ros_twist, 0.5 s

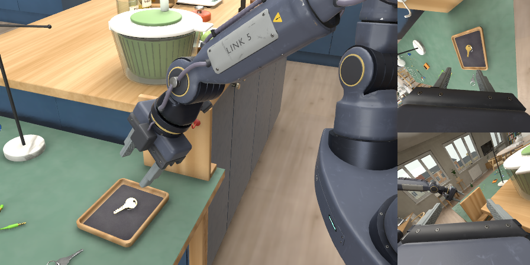R 304 -278 1057, 77 63 -7, 55 -72 -43, 110. L 549 40 923, 50 -17 -85, -59 66 -47, 60. Camera 419 605 1350, 3 -85 -53, -100 -3 0

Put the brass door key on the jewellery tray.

finished: true
